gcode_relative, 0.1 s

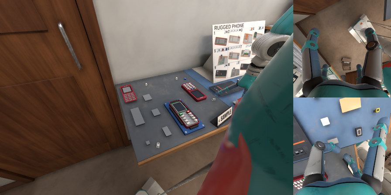R 72 -563 848, -18 -2 -98, -11 99 0, 15, tips 0 -14 111, 93 0 112, 0 14 111, -94 0 110. L 452 199 1199, 0 0 -100, 0 -100 0, 126, tips 0 73 123, 73 0 123, 0 -73 123, -73 0 123. Base. Head -45 43. Camera 134 -59 1162, 52 -52 -68, -71 -71 0

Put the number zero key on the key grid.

T1 G91 G1 X0.5 Y-0.1 Z-0.1 A0.0 B0.0 C0.0 S14.8
T1 M100 (index) -0.9 0.0 0.7
